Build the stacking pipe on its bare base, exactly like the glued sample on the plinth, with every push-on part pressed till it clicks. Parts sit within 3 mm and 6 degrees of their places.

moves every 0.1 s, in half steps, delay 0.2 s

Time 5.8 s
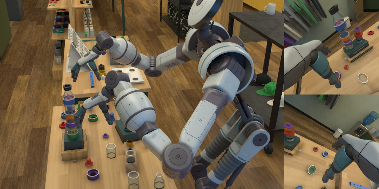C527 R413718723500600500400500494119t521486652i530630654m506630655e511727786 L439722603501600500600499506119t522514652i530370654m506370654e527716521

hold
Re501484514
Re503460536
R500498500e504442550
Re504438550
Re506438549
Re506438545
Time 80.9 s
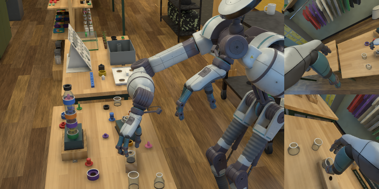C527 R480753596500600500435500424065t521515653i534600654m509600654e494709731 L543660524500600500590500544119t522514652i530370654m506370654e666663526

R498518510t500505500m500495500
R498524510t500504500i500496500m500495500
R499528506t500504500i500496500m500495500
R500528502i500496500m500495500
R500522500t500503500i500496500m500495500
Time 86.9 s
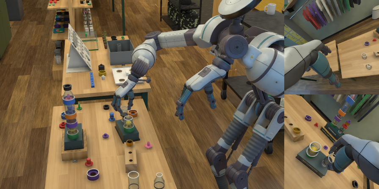C527 R468750689499600503412501452036t521528653i533583654m509585654e514693814 L543660525500600500590500544119t522514652i530370654m506370654e666663526

R500514500
R500514500
hold
Rt501509499i500497500
hold
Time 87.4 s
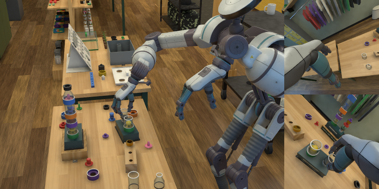C527 R468754689499600503412500452036t521528653i533583654m509585654e515694814 L543660525500600500590500544119t522514652i530370654m506370654e666663526

hold
Rt500505499i500499499m500497499
R498500502t500500499i500500499m500499500
Rt500499500i500501500m500501500
hold
Rt500499500i500502500m500501500
Rm500502500
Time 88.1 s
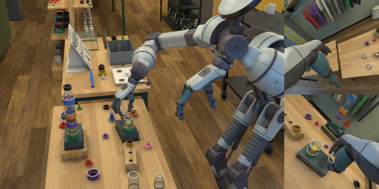C527 R467754689499600503412500452039t521526653i534584654m509586654e515694814 L544661525500600500590500544119t522514652i530370654m506370654e666663526

R500492500t500495500i500505500m500506500
R500482500t500494500i500509500m500508500
R500466500t501496500m500506500
R497458504t501499500i500505500
R483460513500502500500
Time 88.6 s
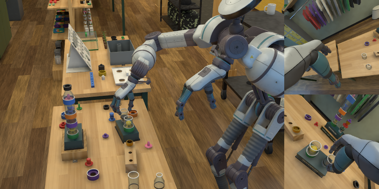C527 R467751689499600503412500452051t520521653i534591654m509593654e515693814 L543660525500600500590500544119t522514652i530370654m506370654e666663526

R467472525500506500500e503476517
R448490540498508500500e509476520
R432504551498508500500e513480520
R420514561500510500500
R415520566500512500500
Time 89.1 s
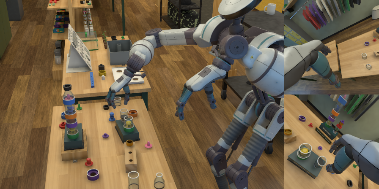C527 R459745696499600502410500456053t521521653i534594654m509595654e515688817 L544661524500600500590500544119t522514652i530370654m506370654e666663526

R415524566498512500500
R413522568498512500500
R413524568500512502500
R413524566500512502500e500492502
R416524564500512502500e498496500
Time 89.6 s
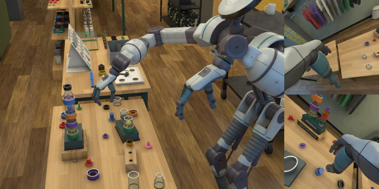C527 R436750713500600501406501465053t521521653i534594654m509595654e518686821 L544660525500600500590500544119t522514652i530370654m506370654e666663526

R415522566500512502500e497502495
R415524566500512500500
R413522566500512500500
R416526564500512502500
R418526563500512502500
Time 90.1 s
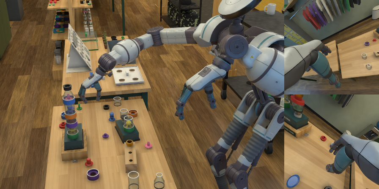C527 R413756731501600501403501476053t521521653i534594654m509595654e518686820 L544660525500600500590500544119t522514652i530370654m506370654e666663526

R427526556500510502500
R437528548500508502500
R453532534500506502500e485510479
R470534523500506502500
R484526511
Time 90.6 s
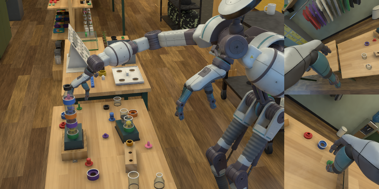C527 R395762745501600500401501484053t521521653i534594654m509595654e514691814 L543660525500600500590500544119t522514652i530370654m506370654e666663526

R495520503
R498510500
R500504500
hold
hold
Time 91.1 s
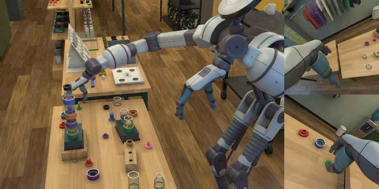C527 R391768749500600500401500486053t521521653i534594654m509595654e512693811 L543660525500600500590500544119t522514652i530370654m506370654e666663526

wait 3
R501502506t500504500i500497500m500497500
R502506514t500506500i500496500m500495500
R503514517i500496500
R504518515t500504500i500496500m500495500
R503522509t500503500i500496500m500495500
R500520502t500503500i500496500m500495500
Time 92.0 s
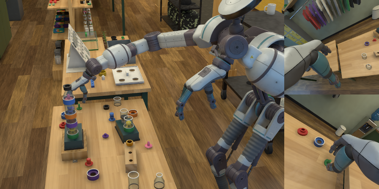C527 R391770751500600500401500487045t521526653i534590654m509591654e513693812 L544660525500600500590500544119t522514652i530370654m506370654e666663526

R500516498t500503500i500496500m500495500
R500510498t500504500i500496500m500495500
Rt500504500i500496500m500495500
R500502500t500504500i500496500m500495500
Rt500504500i500496500m501495500
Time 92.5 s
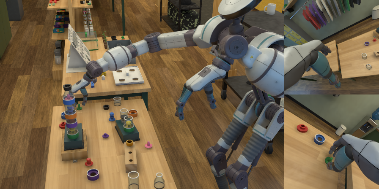C527 R391774752500600500401500487034t522530653i534584654m509583655e513694812 L543661524500600500590500544119t522514652i530370654m506370654e666663526

Rt500504500i500496500m501495500
Rt500504500i500496500m500495500
Rt500504500i500496500m500495500
Rt500504500i500496500m500495500
Rt499504500i500496500m500495500
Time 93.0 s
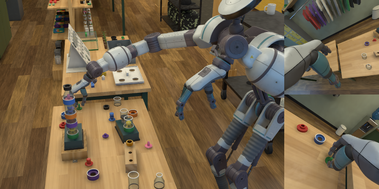C527 R391774752500600500401500487021t522536653i534578654m509575655e513694812 L543660525500600500590500544119t522514652i530370654m506370654e666663526

Rt499504500i500496500m500495500
Rt500504500i500496500m500494500
Rt500505500i500496500m500495500
Rt500501500i500495500m500499500
Rt500499500i500495500
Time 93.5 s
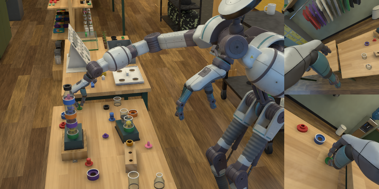C527 R391774752500600500401500487008t521541653i534572654m509568655e513694812 L543660525500600500590500544119t522514652i530370654m506370654e666663526

Ri500495500
Rt500504499i499500499m500497499
Rt500506499i499501499
R500498500i499501499
R500492500i500498499
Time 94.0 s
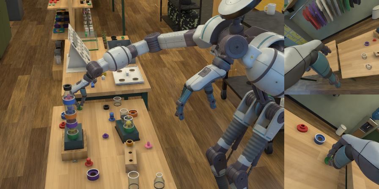C527 R391774752500600500401500487005t521542653i534567655m509566655e513694812 L543660525500600500590500544119t522514652i530370654m506370654e666663526

R502484498
R510470492500498500500
R521458483i499498500
R538450470500494500500
R552450456500492500500
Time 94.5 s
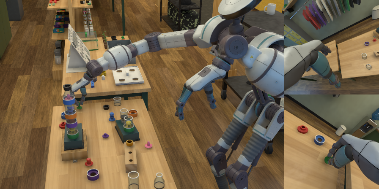C527 R392771751500600500401500486002t521544653i534568654m509565654e514693813 L543661525500600500590500544119t522514652i530370654m506370654e666663526

R564452446500490500500e514472527
R573456440500490498500m499498499
R576454438500490498500t500504499i500497499m499497499
R578456438500490498500
R578456438500490498500
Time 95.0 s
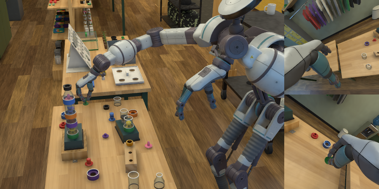C527 R407758739499600500402499479002t521544653i533569655m509564654e518687820 L544661525500600500590500544119t522514652i530370654m506370654e666663526

R578458436498488498500t500504499i499497499
R576456436498488498500
R578458436500488498500e498484502
R578456436500490498500
R576456436500490498500
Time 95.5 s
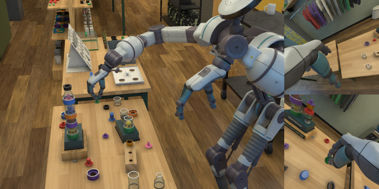C527 R427747723499600500405499470000t521545653i534568655m508562654e520684824 L544660525500600500590500544119t522514652i530370654m506370654e666663526

R576456436498488498500
R576456436498488498500
R576456436500490498500
R574460438500490498500
R567468445500490498500e481500480
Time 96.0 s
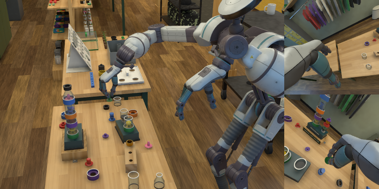C527 R448735706499600500408499460000t521545653i533568655m508562654e519682822 L543660525500600500590500544119t522514652i530370654m506370654e666663526

R557478453500492498500
R545490463500494500500
R535506472500494500500
R521514483
R509514493
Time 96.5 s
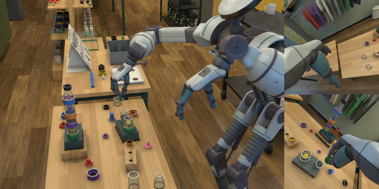C527 R465728692499600500411500453000t521545653i533568655m508562654e514683817 L544661524500600500590500544119t522514652i530370654m506370654e666663526

R502510498498500498500
hold
Ri499496499m501500500
hold
hold
